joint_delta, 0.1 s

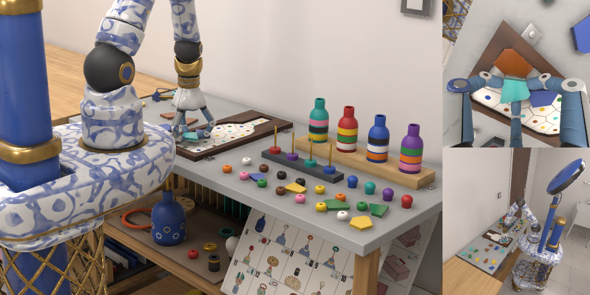R joints -11 32 9 129 -14 20 23, 389 113 20, 0 0 -100, 99 16 0, 41, tips 0 -31 133, 24 13 132, -24 14 132. Torso joints 518. Base. Camera -812 -1275 708, 64 67 -36, 72 -69 0

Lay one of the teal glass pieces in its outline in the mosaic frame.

R496509495499498491503485t500501500i498499499m502499499 B500500500
